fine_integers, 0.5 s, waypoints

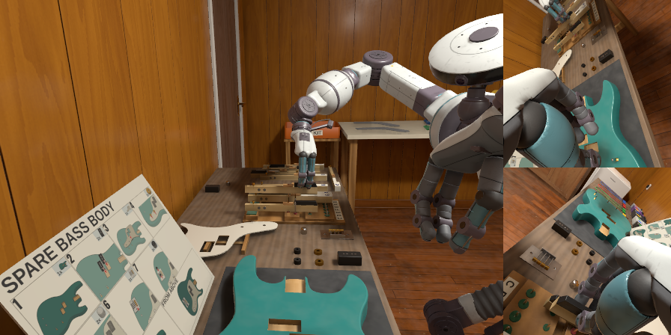R 603 -128 120, 7 10 -99, -8 99 10, 5, tips 21 45 153, 34 70 155, 9 71 154. L 382 499 264, 24 24 -94, -40 91 13, 20, tips 21 -38 153, 34 -78 154, 9 -78 155. Base. Camera 551 972 490, 19 -94 -28, -98 -19 -4
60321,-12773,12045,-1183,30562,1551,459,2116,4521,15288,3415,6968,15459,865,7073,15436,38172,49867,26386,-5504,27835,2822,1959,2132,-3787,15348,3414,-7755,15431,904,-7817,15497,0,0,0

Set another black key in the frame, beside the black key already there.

60225,-12838,10521,-728,30832,1615,0,2339,6349,14625,3224,6063,15143,795,6165,15016,38190,49853,26382,-5504,27837,2824,2008,2131,-3796,15348,3434,-7726,15436,902,-7823,15495,1,10,-1
